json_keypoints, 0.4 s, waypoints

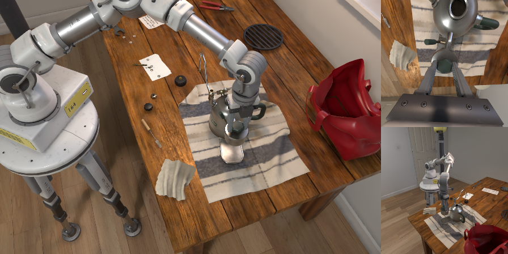R 586 209 163, 0 0 -100, 81 59 0, 38. Camera 679 -339 932, -24 52 -82, 91 41 0
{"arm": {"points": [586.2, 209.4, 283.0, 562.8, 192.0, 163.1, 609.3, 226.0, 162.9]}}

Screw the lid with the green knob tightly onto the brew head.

{"arm": {"points": [586.3, 209.6, 273.0, 566.2, 195.7, 153.1, 606.0, 222.8, 152.9]}}
